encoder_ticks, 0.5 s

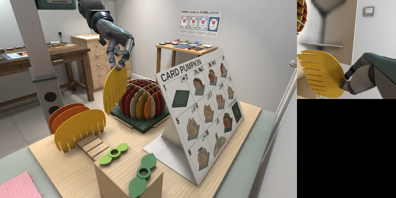R joints 90 66 82 -31 -57, 42 -737 1112, -50 -56 -66, 67 -73 11, 0, tips 16 40 124, 17 52 126, 7 44 66. Torso joints 941. Base. Camera -145 -1138 1246, 52 71 -47, 81 -59 1
3070,2797,2986,1694,1399,0,16,40,124,17,52,126,7,44,66,941,0,0,2048

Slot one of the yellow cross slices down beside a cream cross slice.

3070,2798,2982,1697,1400,0,17,45,122,18,46,124,7,44,67,941,-155,-20,2219
